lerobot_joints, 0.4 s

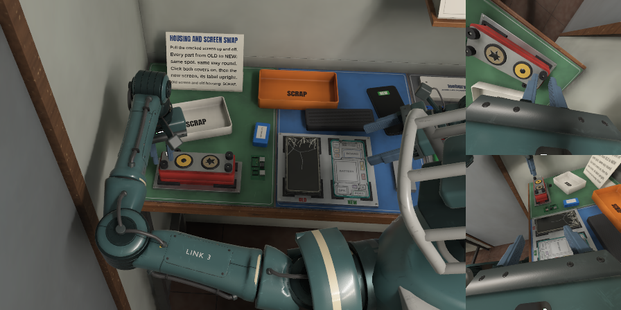R joints 129 47 -122 132 -67 13 -5, 365 4 148, 20 84 -51, 97 -24 0, 78. L joints 104 71 -92 88 94 -101 -155, 455 442 92, 1 0 -100, -12 99 0, 22. Torso joints 285. Base. Camera -308 417 1010, 62 -11 -77, -17 -98 0
{"right_j1.pos": 128.5, "right_j2.pos": 46.8, "right_j3.pos": -121.9, "right_j4.pos": 132.3, "right_j5.pos": -67.0, "right_j6.pos": 12.8, "right_j7.pos": -5.0, "right_grip.pos": 71, "left_j1.pos": 104.2, "left_j2.pos": 70.5, "left_j3.pos": -91.9, "left_j4.pos": 88.4, "left_j5.pos": 94.2, "left_j6.pos": -101.3, "left_j7.pos": -154.8, "left_grip.pos": 20, "t1.pos": 285.4, "forward.pos": 0.0, "left.pos": 0.0, "turn_left.pos": 0.0}

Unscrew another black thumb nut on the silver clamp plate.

{"right_j1.pos": 128.6, "right_j2.pos": 46.8, "right_j3.pos": -122.0, "right_j4.pos": 132.3, "right_j5.pos": -67.0, "right_j6.pos": 12.7, "right_j7.pos": -5.0, "right_grip.pos": 71, "left_j1.pos": 103.4, "left_j2.pos": 70.7, "left_j3.pos": -92.0, "left_j4.pos": 88.9, "left_j5.pos": 94.1, "left_j6.pos": -100.5, "left_j7.pos": -155.7, "left_grip.pos": 20, "t1.pos": 285.4, "forward.pos": 0.0, "left.pos": 0.0, "turn_left.pos": 0.0}
